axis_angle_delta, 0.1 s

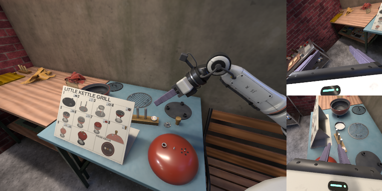R 486 -293 217, 51 42 -75, 47 -87 -16, 30. L 188 527 435, 80 33 -50, 15 -92 -37, 128. Base. Head -27 34. Camera 149 -40 527, 74 -38 -56, -45 -89 0

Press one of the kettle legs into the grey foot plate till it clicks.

right position: 4.1 0.7 -3.6; rotation: -0.52 -0.11 -0.84 8.9
left position: 0.0 0.0 0.0
base: 0.0 0.0 0.0
